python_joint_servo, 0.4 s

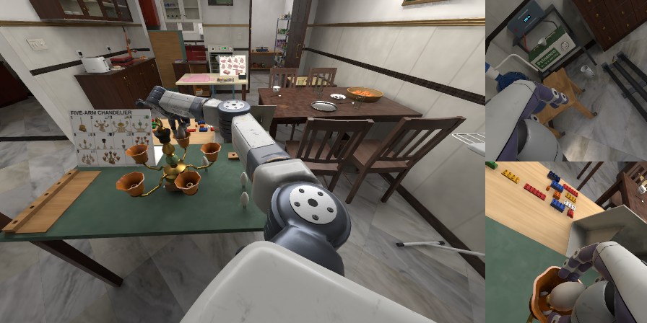R joints 93 47 -92 49 57 -80 75, 685 -558 972, 0 3 -100, 33 -94 -2, 45, tips 14 17 124, 24 77 125, 7 77 125, -10 41 65, -22 40 58. L joints 128 98 -104 112 66 -83 42, 449 551 1077, 8 4 -100, -86 -50 -9, 96, tips 15 10 124, 24 -101 126, 6 -104 125, -10 -40 66, -22 -39 59. Torso joints 652. Base. Head -63 40. Camera 89 -76 1374, 35 -68 -64, -89 -46 0
right.servo_j([1.617, 0.823, -1.607, 0.857, 1.001, -1.403, 1.313])
right.gripper.move(0.045)
right.move_thumb(0.014, 0.017, 0.124)
right.move_index(0.024, 0.077, 0.125)
right.move_middle(0.007, 0.077, 0.125)
right.move_ring(-0.010, 0.041, 0.065)
right.move_little(-0.022, 0.040, 0.058)
left.servo_j([2.227, 1.714, -1.808, 1.963, 1.145, -1.444, 0.732])
left.gripper.move(0.096)
left.move_thumb(0.015, 0.010, 0.124)
left.move_index(0.024, -0.101, 0.126)
left.move_middle(0.006, -0.104, 0.125)
left.move_ring(-0.010, -0.040, 0.066)
left.move_little(-0.022, -0.039, 0.059)
torso.move(0.652)
base.move(0.000, 0.000, 0.000)
head.move(-1.093, 0.693)

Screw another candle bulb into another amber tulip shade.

right.servo_j([1.643, 0.820, -1.598, 0.850, 0.999, -1.428, 1.291])
right.gripper.move(0.046)
right.move_thumb(0.015, 0.016, 0.124)
right.move_middle(0.007, 0.078, 0.125)
right.move_ring(-0.010, 0.040, 0.066)
right.move_little(-0.021, 0.039, 0.059)
left.move_thumb(0.015, 0.011, 0.123)
left.move_index(0.024, -0.104, 0.125)
left.move_little(-0.021, -0.039, 0.059)
head.move(-1.092, 0.693)
